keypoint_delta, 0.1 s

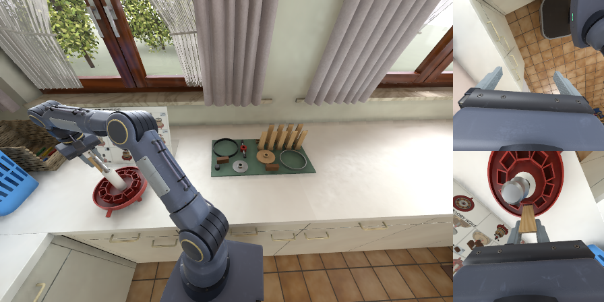R -541 482 403, 0 100 0, -55 0 -83, 27. L -494 279 -176, 1 100 0, 92 -1 -39, 110. Base. Head -82 46. Camera 664, 0 72 69, 100 0 0

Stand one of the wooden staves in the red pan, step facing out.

R500503500485500477515500523 L500500500 B500500500 E501500
